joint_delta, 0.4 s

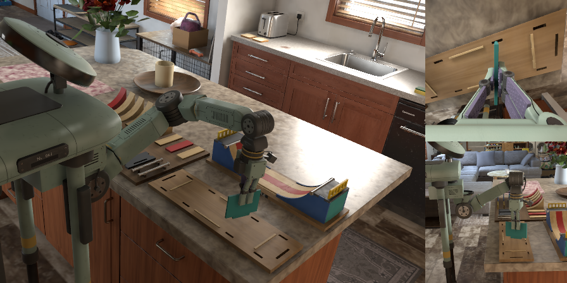R joints 3 117 76 93 62 102 -78, 497 -398 107, -1 1 -100, -41 -91 -1, 5. Torso joints 610. Base. Camera -447 -928 837, 73 51 -46, 62 -78 10

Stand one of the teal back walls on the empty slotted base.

R687510599311525494418495 B500500500
